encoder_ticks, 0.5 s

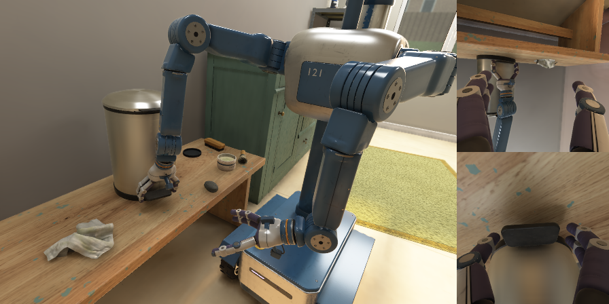R joints 105 20 95 -81 -25 77, 462 -414 52, -4 -34 -94, 96 -28 6, 109, tips 0 -64 146, 12 62 147, -12 63 147. L joints 92 -14 93 125 -71 88, 494 -64 108, 32 -88 -35, 94 34 0, 126, tips 0 75 145, 12 -74 147, -12 -74 147. Torso joints 495. Camera 909 231 567, -73 -55 -41, -63 77 7
3245,2270,3126,1121,1768,2925,109,0,-64,146,12,62,147,-12,63,147,3089,1887,3103,3469,1237,3050,126,0,75,145,12,-74,147,-12,-74,147,495

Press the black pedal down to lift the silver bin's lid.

3226,2270,3109,1125,1775,2927,109,0,-63,146,12,62,147,-12,62,146,3089,1888,3103,3469,1237,3050,126,0,75,145,12,-74,147,-12,-74,147,495
